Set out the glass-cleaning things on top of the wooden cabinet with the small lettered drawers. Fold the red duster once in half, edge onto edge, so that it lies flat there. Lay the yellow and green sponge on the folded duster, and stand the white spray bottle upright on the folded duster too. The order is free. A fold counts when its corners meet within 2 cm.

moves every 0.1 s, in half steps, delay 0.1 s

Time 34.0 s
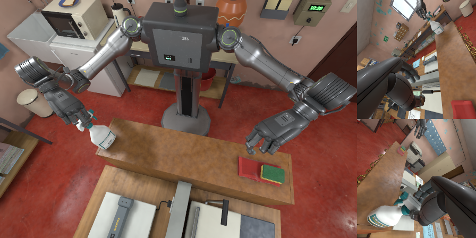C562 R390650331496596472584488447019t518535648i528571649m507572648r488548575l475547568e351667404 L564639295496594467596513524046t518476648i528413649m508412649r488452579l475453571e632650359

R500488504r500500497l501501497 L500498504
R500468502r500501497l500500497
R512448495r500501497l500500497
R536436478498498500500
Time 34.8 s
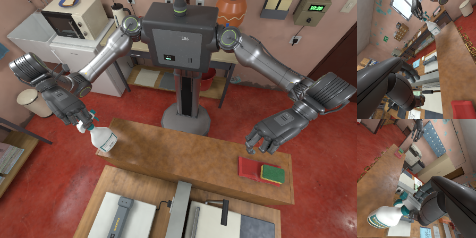C562 R400641323497596472585488450019t519535648i528571649m508572649r489549568l474549561e360661392 L564639296496594467596512524046t518476648i528413649m508412649r488452579l475453571e632649359

R616496430498490500500
R616496438498492500500
R619496444498492500500
R621494449498492500500
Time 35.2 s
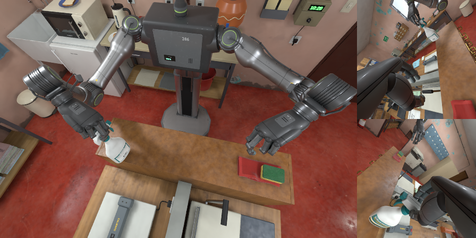C562 R420641310499596472588488454018t519535648i528571649m508572648r488551567l474550561e379661378 L564639295496594467596513524046t518476648i528413649m508412649r488452579l475453571e633649359

R626494455498490500500
R629496461498490500500
R629496467498490500500
R630496477498490500500
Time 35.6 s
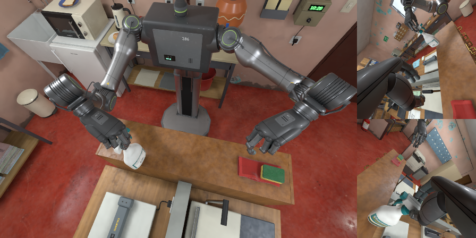C562 R441642302500596472590488459018t519535648i528571649m508572648r488551567l474550561e399661369 L565639295496594467596513524046t518476648i528413649m508412649r488452579l475453571e633649359

R631496485498490500500
R634496492498492498500
R635494498498492498500
R635494506498492498500
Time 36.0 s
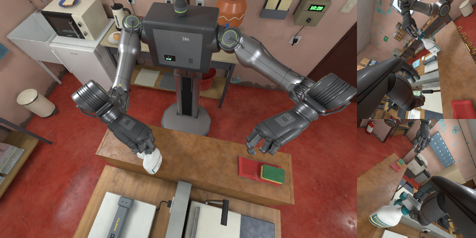C562 R464642298501596472593488464018t519535648i528571649m508572648r488551567l474550561e418660364 L564639295496594467596513524046t518476648i528413649m508412649r488452579l475453571e632649359

R634494510498490500500
R630496515498490500500
R618498516498492500500t501527490r500501499
R600502516498494498500
